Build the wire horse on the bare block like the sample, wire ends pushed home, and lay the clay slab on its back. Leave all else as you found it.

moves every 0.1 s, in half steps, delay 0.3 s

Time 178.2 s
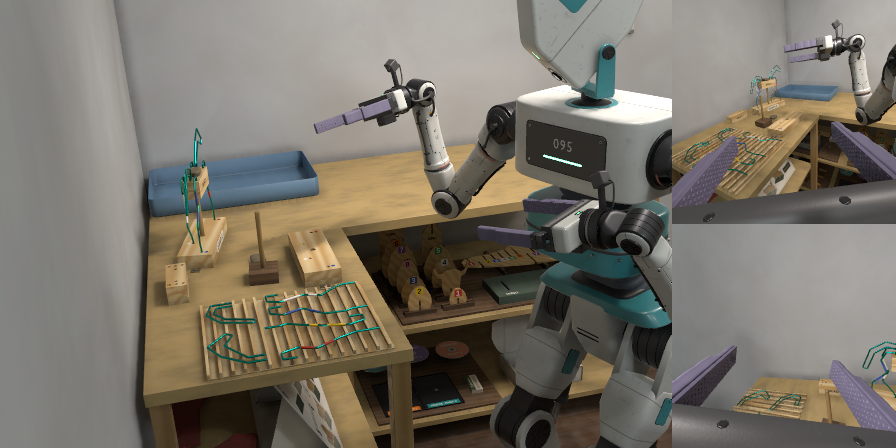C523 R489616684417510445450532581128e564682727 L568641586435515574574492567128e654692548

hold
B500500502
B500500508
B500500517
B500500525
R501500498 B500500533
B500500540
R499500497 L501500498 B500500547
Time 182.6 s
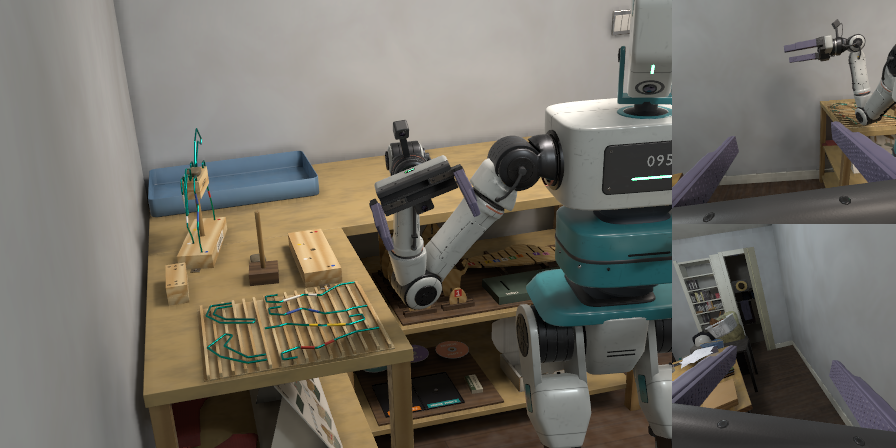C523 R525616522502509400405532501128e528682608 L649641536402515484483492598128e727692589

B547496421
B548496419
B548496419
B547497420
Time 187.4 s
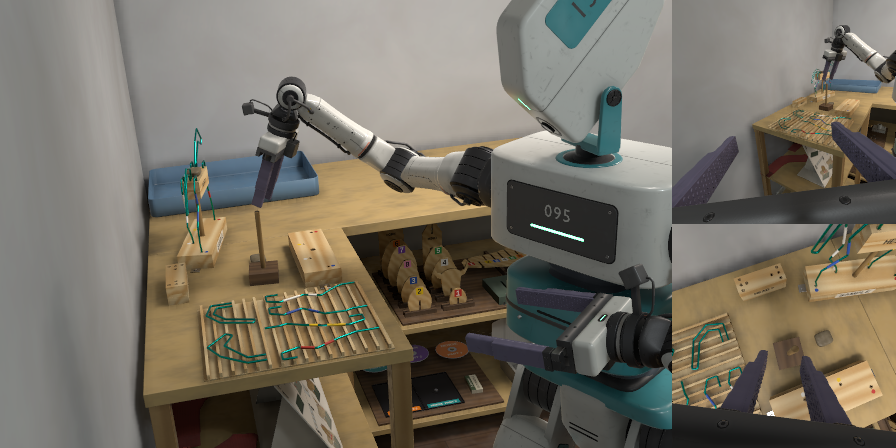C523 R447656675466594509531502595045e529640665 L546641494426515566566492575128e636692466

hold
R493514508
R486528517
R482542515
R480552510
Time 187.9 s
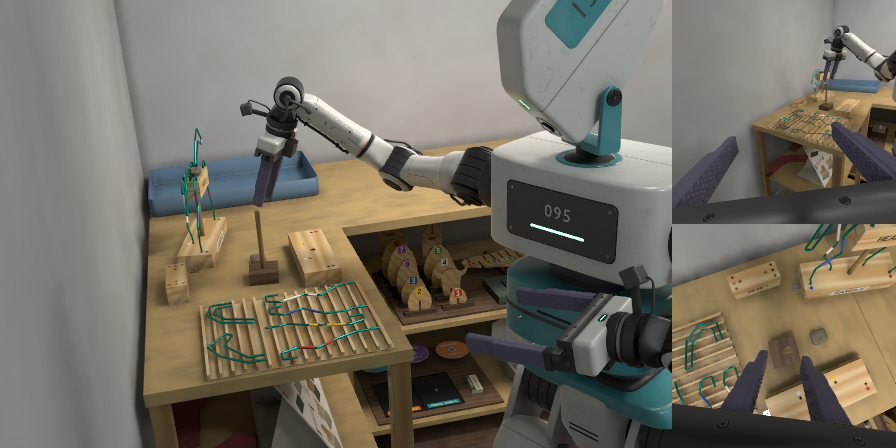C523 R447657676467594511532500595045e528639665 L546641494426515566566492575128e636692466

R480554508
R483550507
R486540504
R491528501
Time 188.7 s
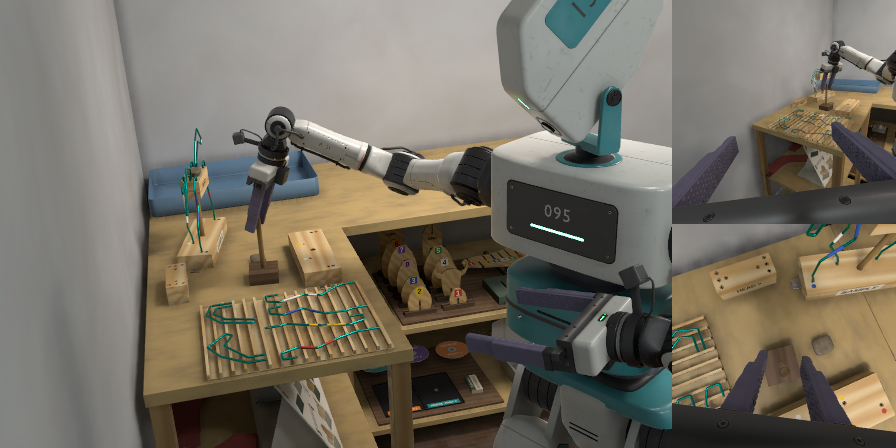C523 R440674680468594511532500595045e530642665 L546641494426515566566492575128e636692466

R500500500500500500460
R500500500500500500460
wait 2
R500500500500500500472
hold
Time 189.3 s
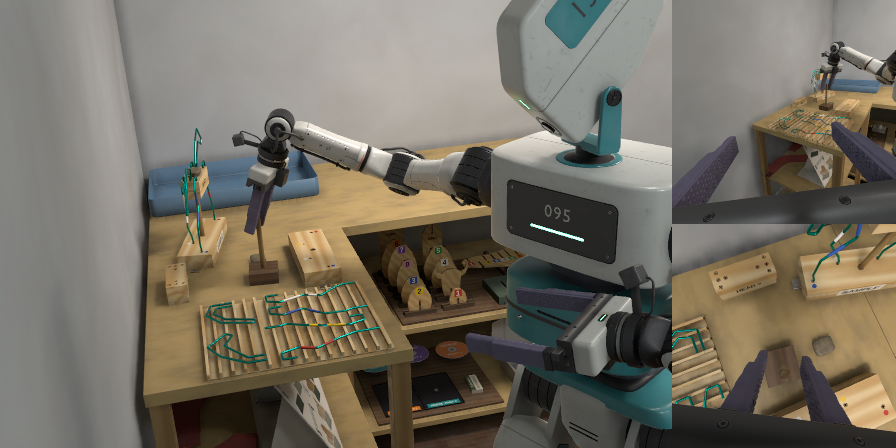C523 R440675680467594511532500595039e530642665 L546641494426515566566492575128e636692466

hold
R500496500
R500482500
R500464500
R502448501
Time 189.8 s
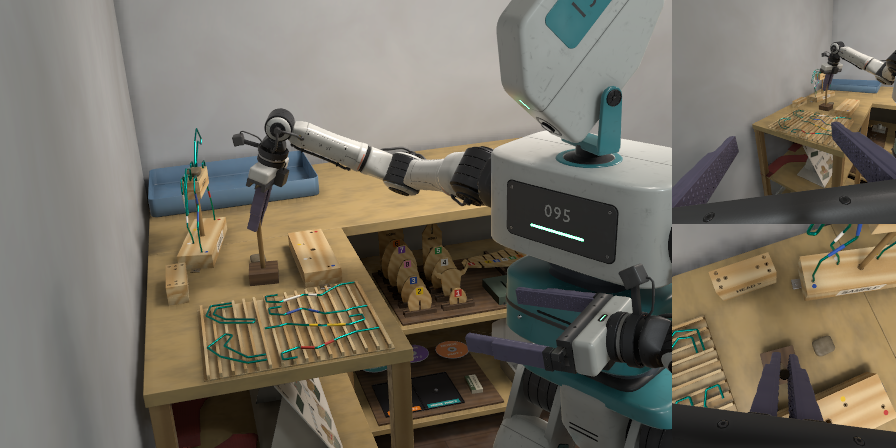C523 R440675680467594511532500595011e530642665 L546641494426515566566492575128e636692466

R509444505
R536456520
R564472537
R582484547
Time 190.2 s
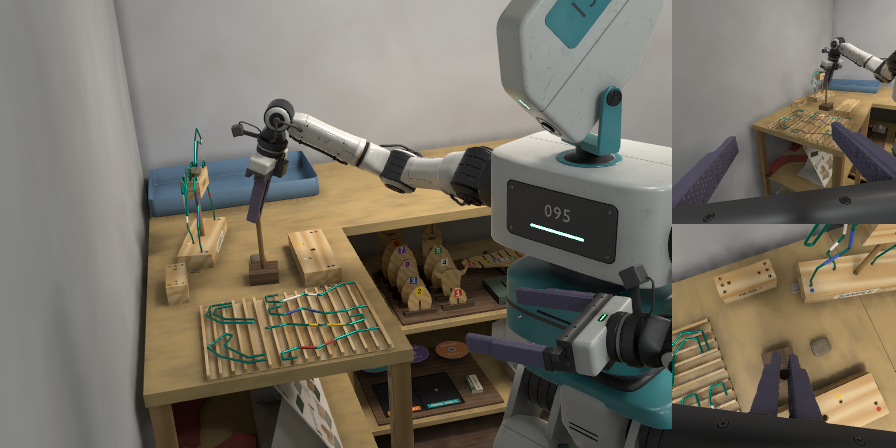C523 R440668680467594511532500595011e528640665 L546641494426515566566492575128e636692466

R585492550
R574502543503500499500
R560510536
R544514527
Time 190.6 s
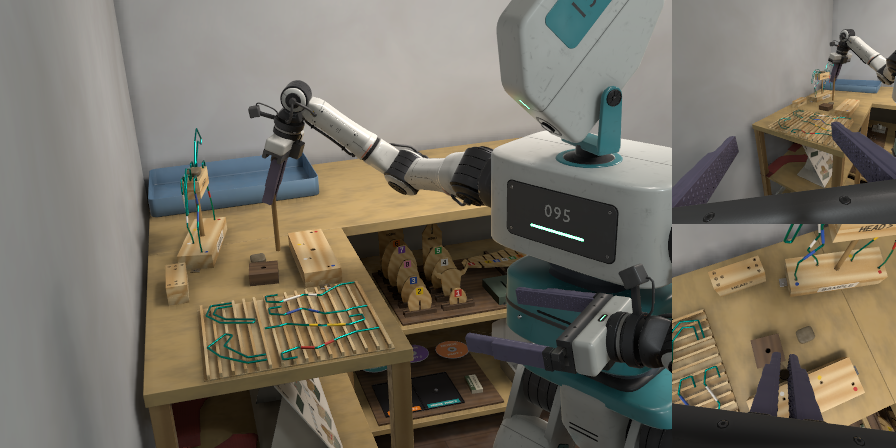C523 R452660687467594511532500595011e533643666 L546641494426515566566492575128e636692466

R532516519
R525516512498500499500
R520514509
R511510506
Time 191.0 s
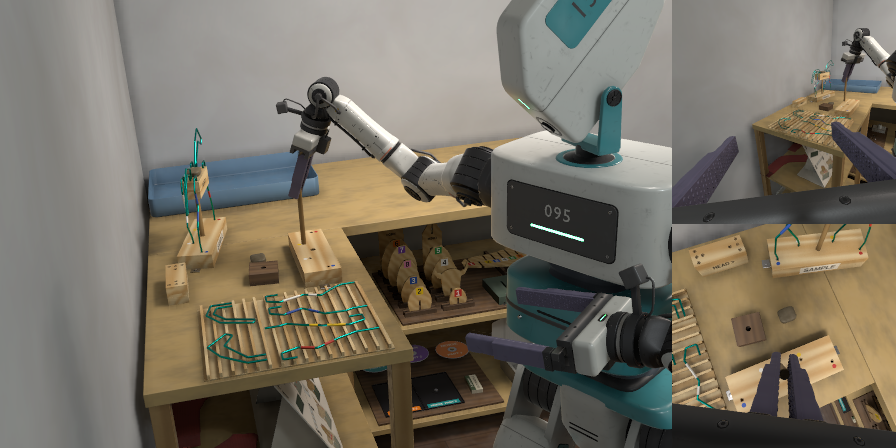C523 R466662695467594512532499595011e541648668 L546641494426515566566492575128e636692466

hold
hold
hold
R499502502
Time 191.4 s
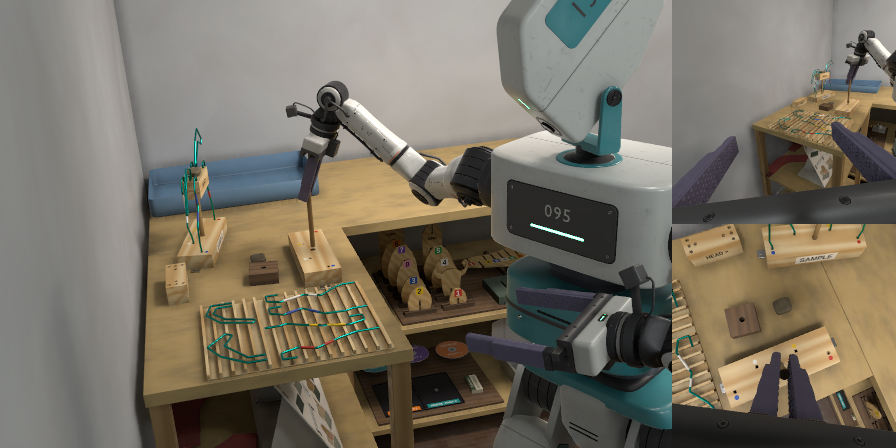C523 R470665698467594511532500595011e545650668 L546641494426515566566492575128e636692466

R497506501
R497508501
R500508500
R502508501
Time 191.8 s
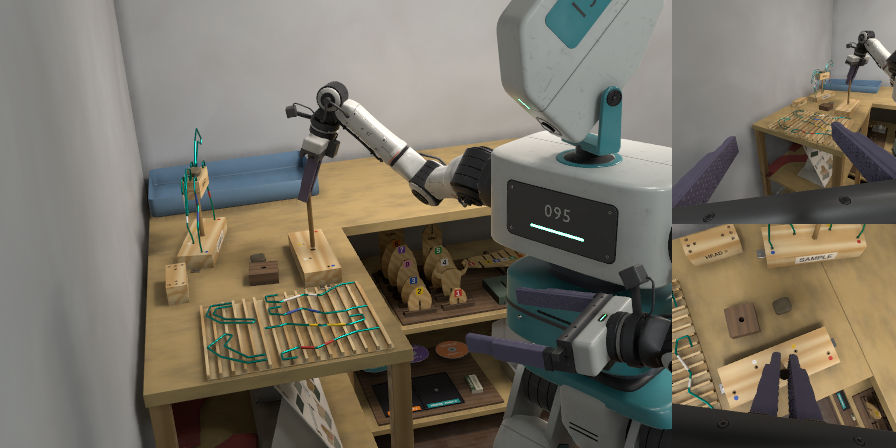C523 R470665698467594511532500595011e545650668 L546641494426515566566492575128e636692466

R500510500
R500512500
R500516500
R500520500
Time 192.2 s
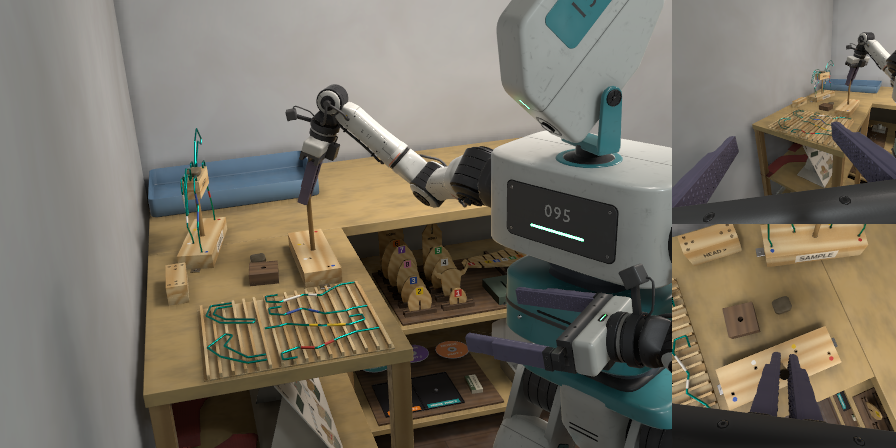C523 R470667698467594511532500595011e546651667 L546641494426515566566492575128e636692466

R500522500
R499520502
hold
hold
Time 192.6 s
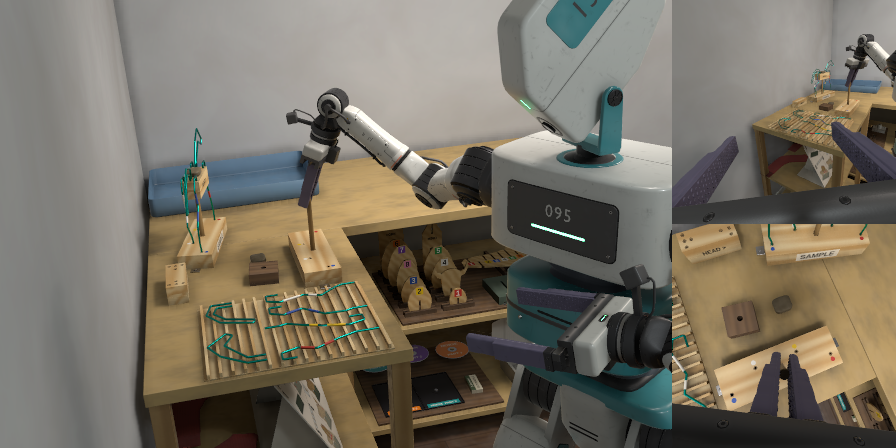C523 R470669698467594512532500595011e547652667 L546641494426515566566492575128e636692466

hold
R501518503
R501522503
R499526502
R499526502
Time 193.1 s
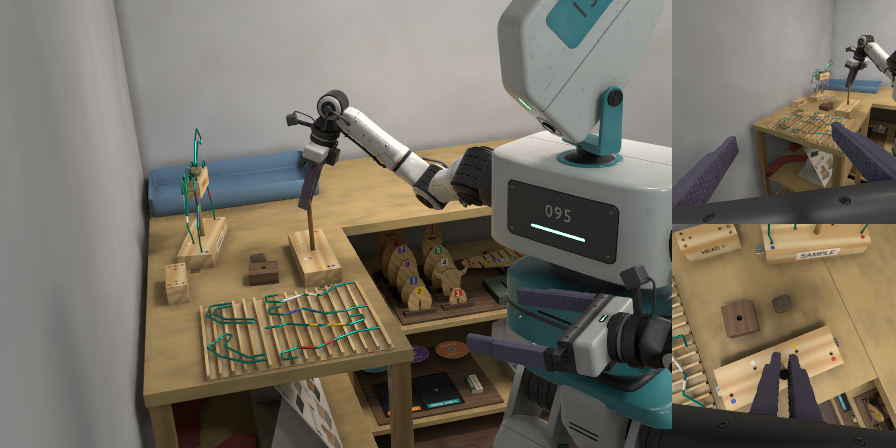C523 R470670698467594511532500595011e547652667 L546641494426515566566492575128e636692466

R499526502
R502524501
R502522501
R501520503
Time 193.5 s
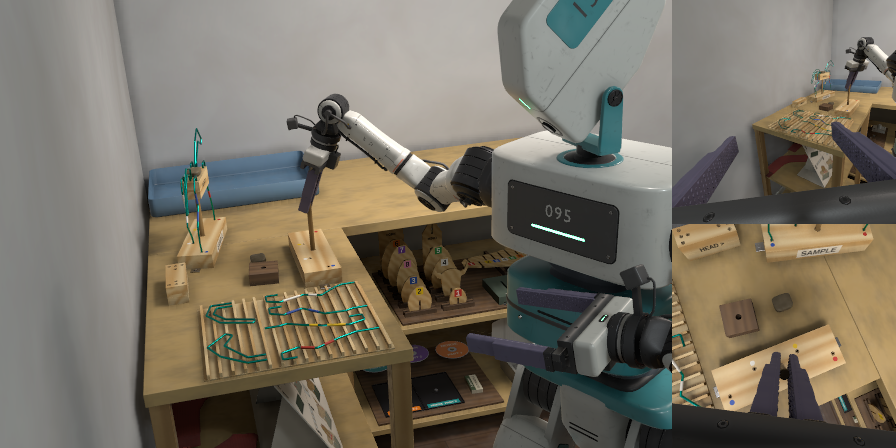C523 R470672698467594511532500595011e548654667 L546641494426515566566492575128e636692466

R499512502
R499504502
hold
R502502501
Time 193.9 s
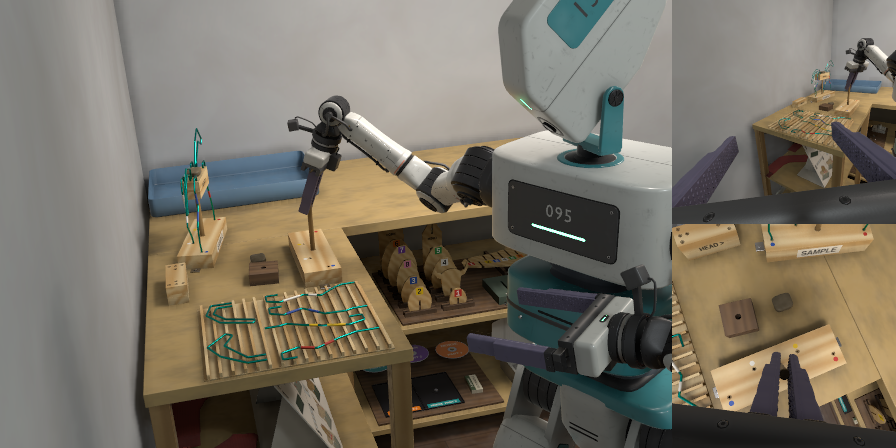C523 R470673698466593512532499595011e548654667 L546641493426515566566492575128e636692466

hold
hold
R500502500500500500523
hold
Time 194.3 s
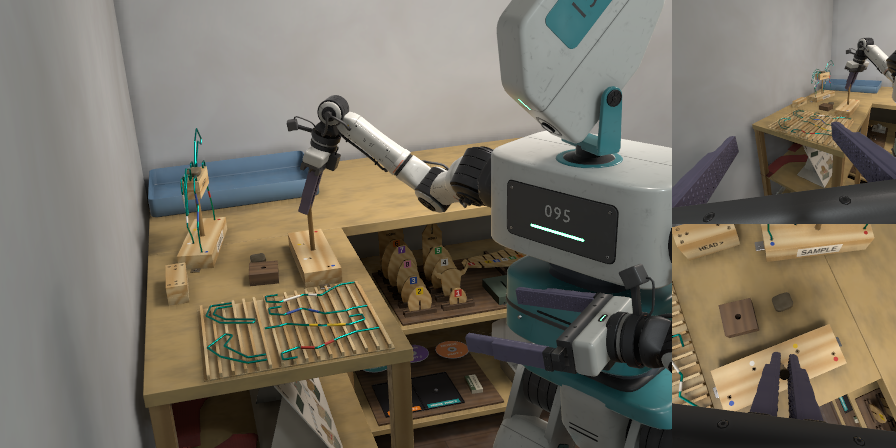C523 R470673698467594511532500595011e548654667 L546641494426515566566492575128e636692466

hold
R500502500
hold
hold
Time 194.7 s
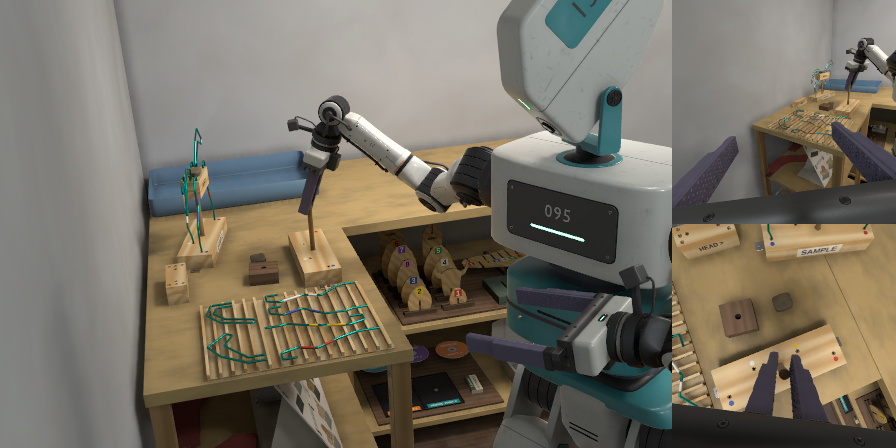C523 R470673698467594511532500595027e548654667 L546641494426515566566492575128e636692466

R500496500
R507482498
R512466495
R514450494
R514446494501498498500
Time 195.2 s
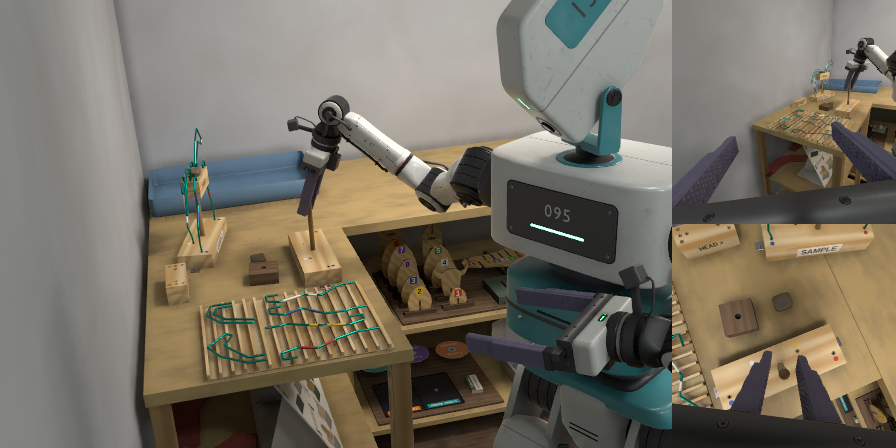C523 R470672698467594511532500595034e548654667 L546641494426515566566492575128e636692466

R506458496505488497500
R492474498510478495533
R482494503513472494500
R476508503515470492500
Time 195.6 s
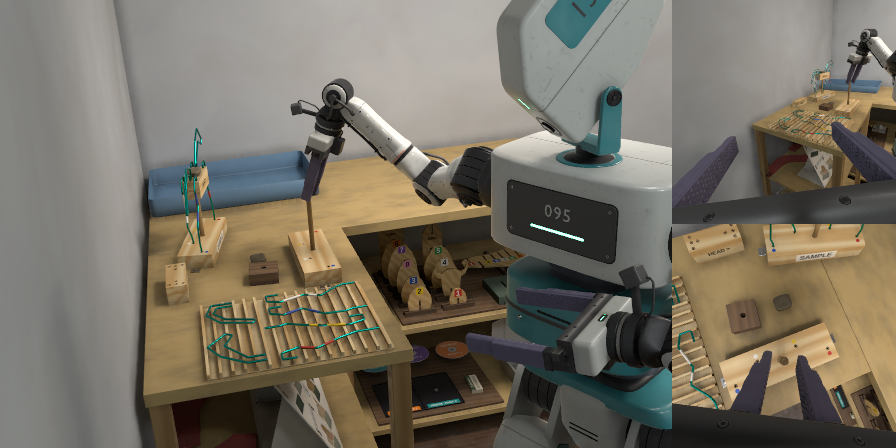C523 R473662697467594511530499595034e547650668 L546641494426515566566492575128e636692466

R472516502515470492500
R470520501515468492500
R472520502515468492500
R472520502515470492500
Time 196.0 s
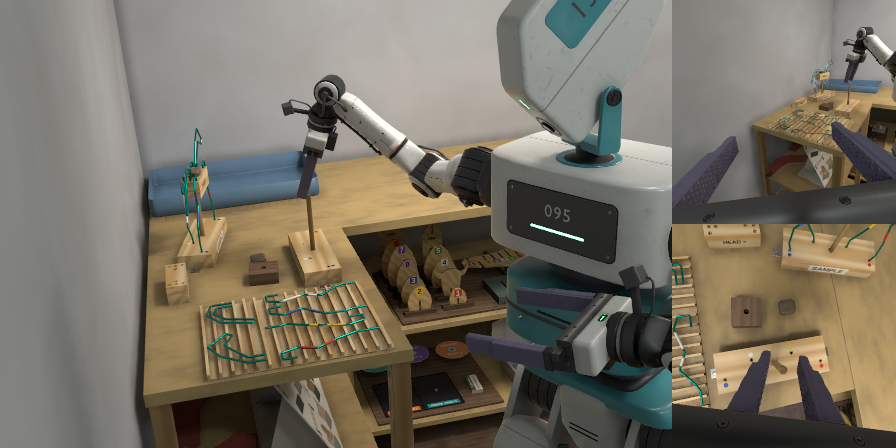C523 R469661697469594514509488599048e545646669 L546641494426515566566492575128e636692466

R471520499513470492500
R473522500514468490500e478498495
R473522500514468490500e473506491
R472520497513470492500e479504493
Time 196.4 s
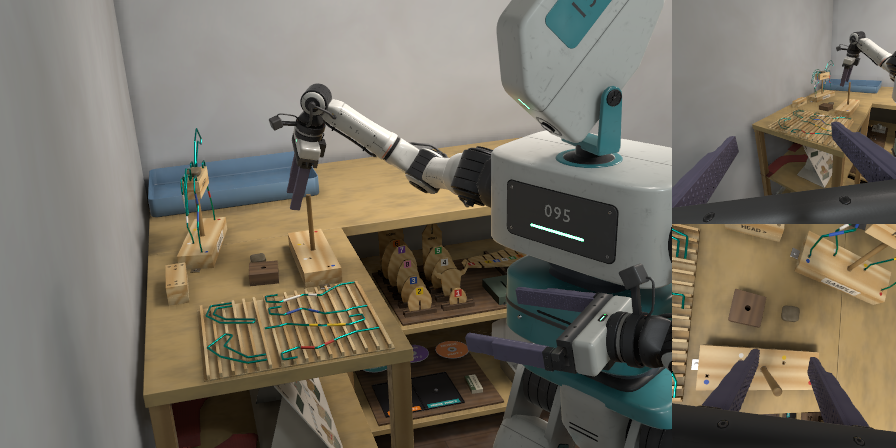C523 R463666697472594518485477596067e543643669 L546641494426515566566492575128e636692466

R473518498515470492500e481504494
R473518498516468490500e481502494
R473520498514468490500e483498495
R474520496514470490500
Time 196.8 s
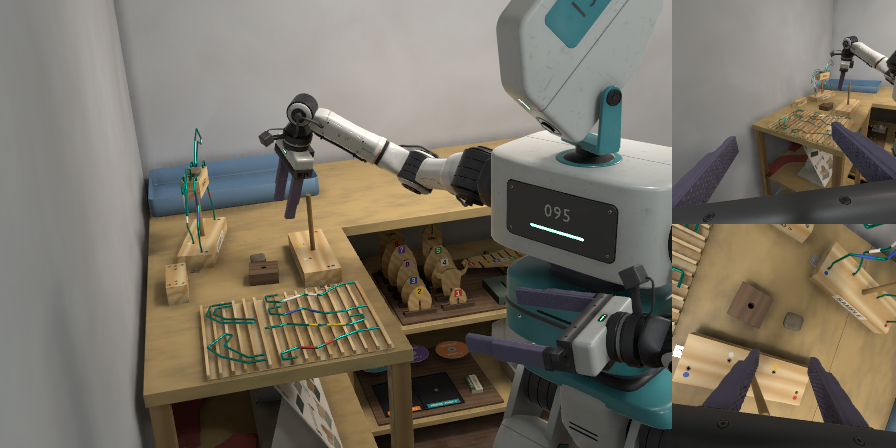C523 R457670697474594521460470587067e539643668 L546641494426515566566492575128e636692466

R474518496514470490500e485496495
R476518496514470490500e481500494
R474518496514468490500e483498495
R474518496514468490500
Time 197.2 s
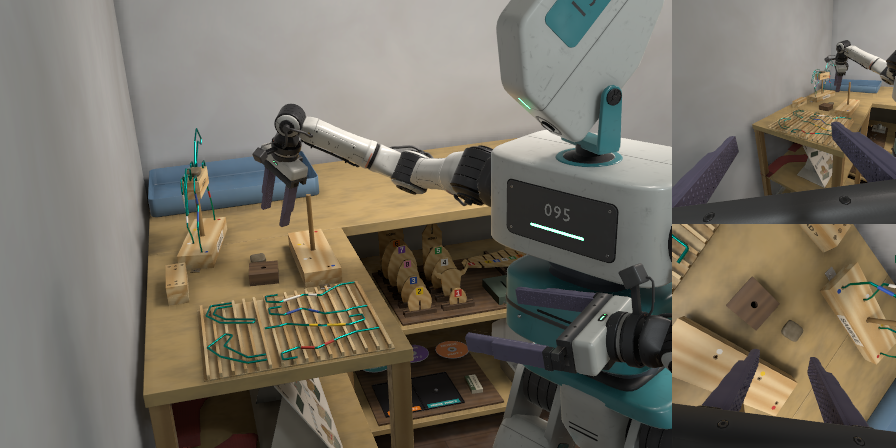C523 R451675696476594526439465571067e535642667 L546641494426515566566492575128e636692466

R473518498514470490500e485494495
R473520498514470490500e482502492
R472520497514470490500
R472520495514468490500
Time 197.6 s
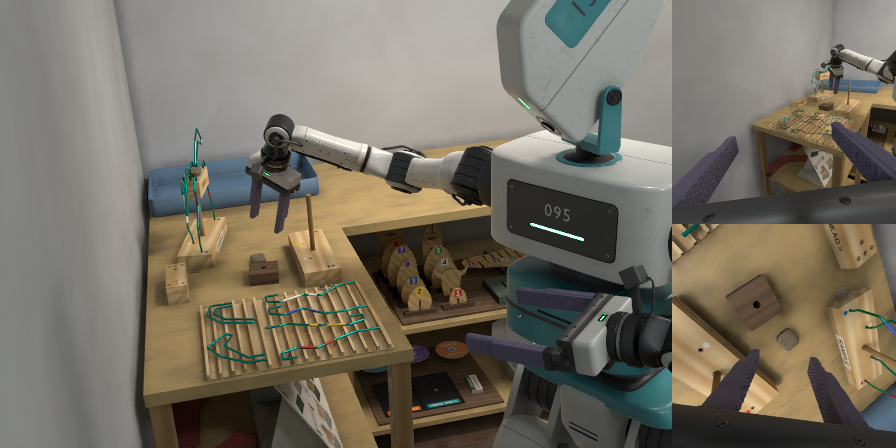C523 R445679695478593530421465550067e531642666 L546641494426515566566492575128e636692466

R473520498513468492500
R475518498513470492500e489500494
R477516499511474491500e484504491
R478516497509478492500
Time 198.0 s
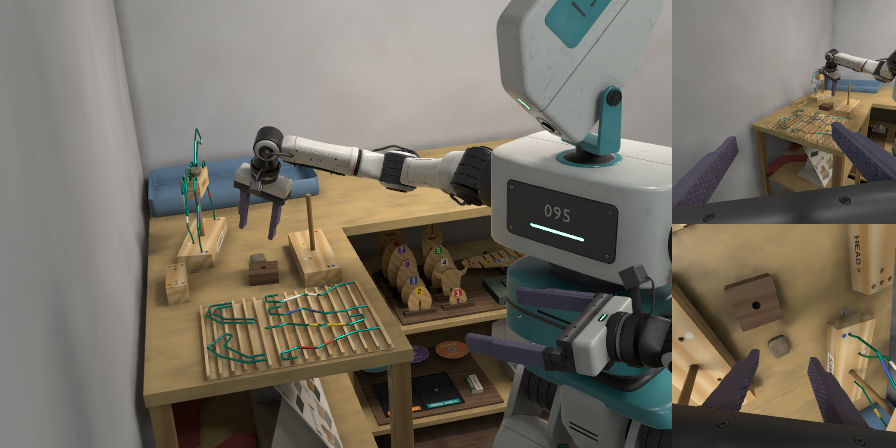C523 R439683695477591535409468526067e527640665 L546641494426515566566492575128e636692466

R480514498508480494500
R484512499508482494500
R486510498508482494500
R486510498508484496500
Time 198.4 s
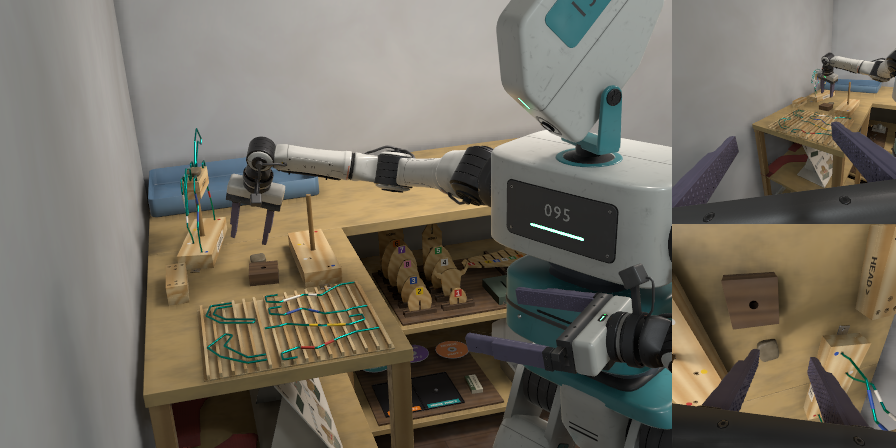C523 R434687694476590538404472505067e524640663 L546641494426515566566492575128e636692466

R488510498506486496500
R487508500506486496500
R488508498506486496500
R490506497506488496500
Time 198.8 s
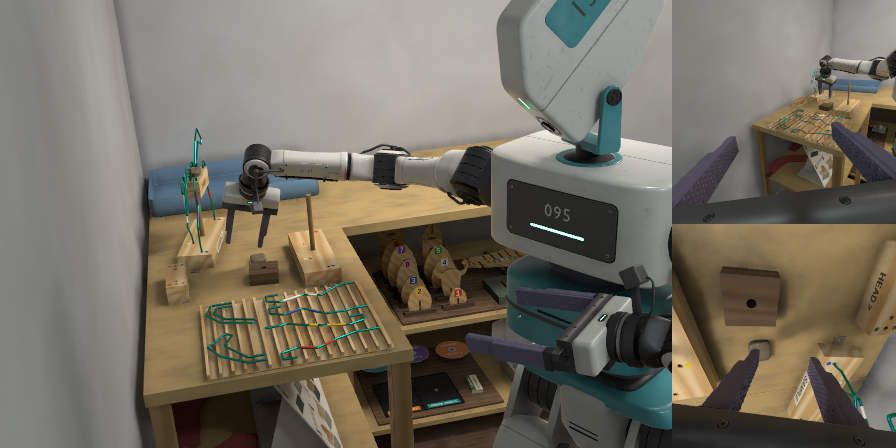C523 R431689694475588540403476491067e522638663 L546641494426515566566492575128e636692466

R494504498
hold
hold
hold
